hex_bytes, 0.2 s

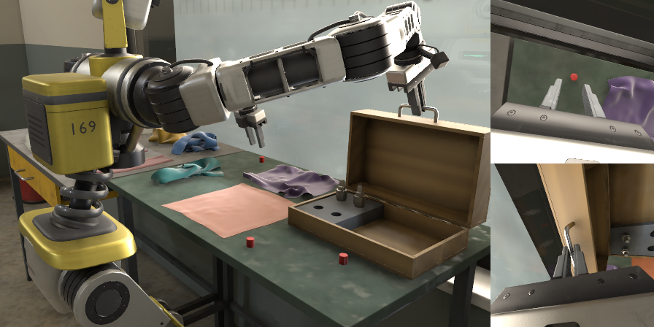R 384 177 1031, 34 90 26, -72 43 -55, 8. L 36 376 1540, 24 95 20, 62 1 -79, 40. Base. Camera 1207, 0 28 96, 100 1 0

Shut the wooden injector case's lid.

8078F977B800800800F40800800800800800800A40800800800
